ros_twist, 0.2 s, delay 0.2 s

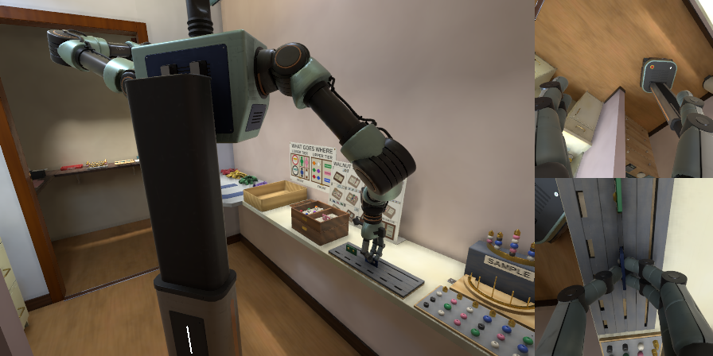R 265 -472 43, 6 -5 -100, 76 -64 8, 1, tips 0 -10 146, 12 8 147, -12 8 147. L 385 488 612, 0 0 -100, 0 -100 0, 126, tips 0 75 145, 12 -74 147, -12 -74 147. Base. Camera -590 -383 569, 91 31 -26, 31 -95 -5

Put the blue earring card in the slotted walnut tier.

right_twist: {linear: {x: 0.000, y: 0.003, z: 0.051}, angular: {x: 0.00, y: 0.00, z: 0.00}}
right_gripper: {position: 0.000}
right_thumb: {thumb_x: 0.000, thumb_y: 0.000, thumb_z: 0.000}
right_index: {index_x: 0.000, index_y: 0.000, index_z: 0.000}
right_middle: {middle_x: 0.000, middle_y: 0.000, middle_z: 0.000}
left_twist: {linear: {x: 0.000, y: 0.000, z: 0.000}, angular: {x: 0.00, y: 0.00, z: 0.00}}
left_gripper: {position: 0.126}
left_thumb: {thumb_x: 0.000, thumb_y: 0.000, thumb_z: 0.000}
left_index: {index_x: 0.000, index_y: 0.000, index_z: 0.000}
left_middle: {middle_x: 0.000, middle_y: 0.000, middle_z: 0.000}
cmd_vel: {linear: {x: 0.000, y: 0.000}, angular: {z: 0.00}}
